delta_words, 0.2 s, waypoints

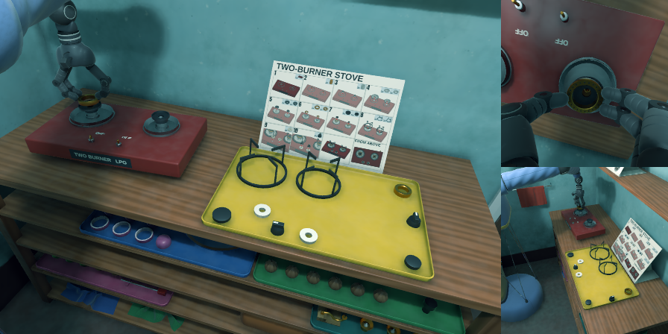R -507 526 1015, 4 100 -1, -100 4 4, 51, tips 0 -37 162, 15 36 162, -15 36 162. Base. Camera 677, 3 61 79, 100 -5 0

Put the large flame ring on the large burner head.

R left 7 down 1 away 2 tipaway 0 close 15t500518491i500486495m500487496 B500500500
